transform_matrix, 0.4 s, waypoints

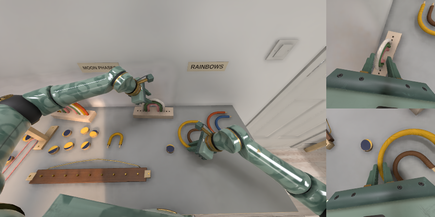R 390 -87 44, 15 49 -86, 95 -31 -1, 14. L 571 149 166, 50 -31 -81, -86 -26 -43, 34. Base. Camera 160 12 552, 67 10 -74, 15 -99 0
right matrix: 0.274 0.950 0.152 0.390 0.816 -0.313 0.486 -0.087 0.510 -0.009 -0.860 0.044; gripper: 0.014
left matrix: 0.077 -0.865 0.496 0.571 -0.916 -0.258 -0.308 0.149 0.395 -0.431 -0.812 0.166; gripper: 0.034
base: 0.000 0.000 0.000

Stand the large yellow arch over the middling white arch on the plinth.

right matrix: 0.421 0.875 0.241 0.441 0.577 -0.463 0.673 -0.001 0.700 -0.144 -0.700 0.119; gripper: 0.000
left matrix: 0.417 -0.809 0.415 0.560 -0.726 -0.571 -0.383 0.133 0.546 -0.142 -0.826 0.171
